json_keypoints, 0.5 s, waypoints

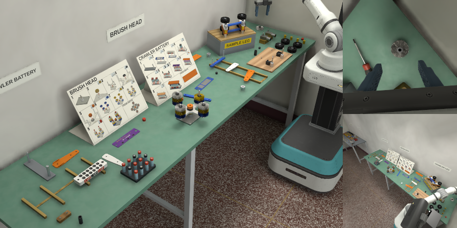R -289 -633 118, 1 1 -100, -78 63 0, 69. Base. Camera 2308 571 1239, -65 -50 -58, -61 79 0
{"arm": {"points": [-289.2, -634.0, 237.5, -254.0, -660.8, 117.4, -323.0, -604.7, 117.6]}, "base": [0.0, 0.0, 0.000]}

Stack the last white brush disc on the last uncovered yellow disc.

{"arm": {"points": [-294.2, -637.4, 133.0, -259.0, -665.8, 13.3, -327.9, -609.8, 12.7]}}
